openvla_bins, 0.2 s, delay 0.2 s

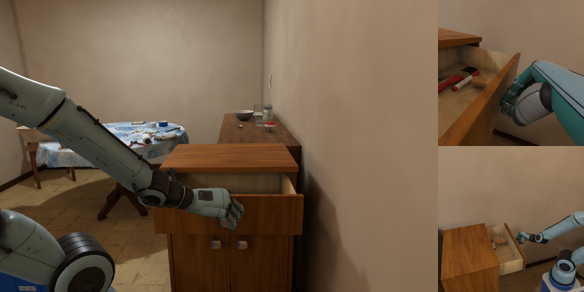R 21 215 868, 32 69 64, 94 -31 -14, 12, tips 20 43 147, 26 68 150, 5 77 149, -15 67 145, -33 70 130. Camera 495, -3 -97 -26

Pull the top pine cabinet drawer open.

128 126 127 128 128 128 31 129 123 129 129 131 129 128 130 128 128 129 128 128 129 128
